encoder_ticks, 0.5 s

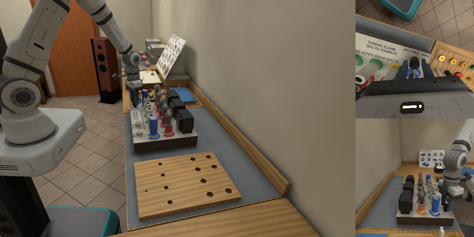R joints -51 30 116 -1 35 -166, 358 367 97, 0 -1 -100, -60 80 -1, 36. Torso joints 507. Base. Camera 589 -606 532, 0 88 -48, 100 2 3
1467,2390,3363,2042,2441,164,36,507,0,0,2048

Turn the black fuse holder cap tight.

1468,2391,3363,2042,2440,165,27,507,0,0,2048
